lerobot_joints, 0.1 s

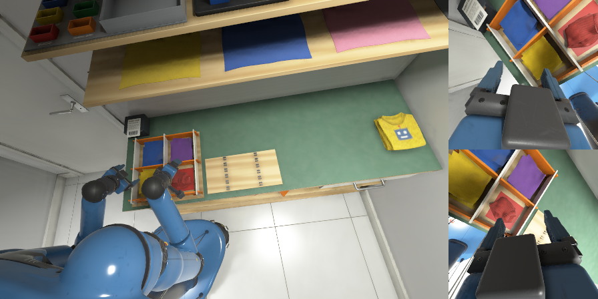R joints -16 -14 147 -8 -101 -39, 395 -157 205, 52 1 -85, 67 -63 40, 84. L joints -38 -5 137 -19 -107 -23, 399 51 199, 50 0 -87, -68 -62 -39, 82. Torso joints 686. Base. Camera 114 -455 1044, 39 7 -92, -7 -99 -11
{"right_j1.pos": -15.7, "right_j2.pos": -14.3, "right_j3.pos": 146.6, "right_j4.pos": -7.6, "right_j5.pos": -101.4, "right_j6.pos": -39.1, "right_grip.pos": 90, "left_j1.pos": -38.4, "left_j2.pos": -4.9, "left_j3.pos": 137.3, "left_j4.pos": -18.9, "left_j5.pos": -107.1, "left_j6.pos": -23.1, "left_grip.pos": 88, "t1.pos": 685.7, "forward.pos": 0.0, "left.pos": 0.0, "turn_left.pos": 0.0}

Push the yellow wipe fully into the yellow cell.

{"right_j1.pos": -15.7, "right_j2.pos": -14.3, "right_j3.pos": 146.6, "right_j4.pos": -7.6, "right_j5.pos": -101.4, "right_j6.pos": -39.1, "right_grip.pos": 90, "left_j1.pos": -40.5, "left_j2.pos": -5.6, "left_j3.pos": 138.8, "left_j4.pos": -21.2, "left_j5.pos": -107.2, "left_j6.pos": -19.7, "left_grip.pos": 88, "t1.pos": 685.7, "forward.pos": 0.0, "left.pos": 0.0, "turn_left.pos": 0.0}
